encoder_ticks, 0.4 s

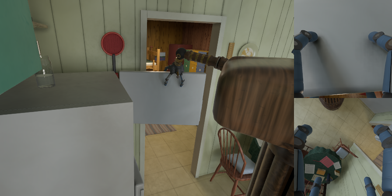R joints 32 115 -58 81 116 -115 31, 637 -96 1859, 3 14 -99, 83 55 10, 195, tips 0 -110 179, 109 0 179, 0 109 179, -109 0 179. L joints -7 98 82 85 108 74 82, 785 714 1593, 48 32 -82, -86 36 -36, 169, tips 0 95 178, 95 0 179, 0 -94 179, -94 0 179. Torso joints 714. Camera -536 301 1917, 84 42 -35, 46 -89 2
2411,3358,1394,2965,3371,737,2395,195,0,-110,179,109,0,179,0,109,179,-109,0,179,1973,3163,2980,3011,3278,2889,2981,169,0,95,178,95,0,179,0,-94,179,-94,0,179,714

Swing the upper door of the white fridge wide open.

2410,3358,1394,2965,3371,736,2395,195,0,-110,179,109,0,179,0,109,179,-109,0,179,2040,3157,3000,2875,3288,2829,3114,169,0,95,178,95,0,179,0,-95,179,-95,0,179,714
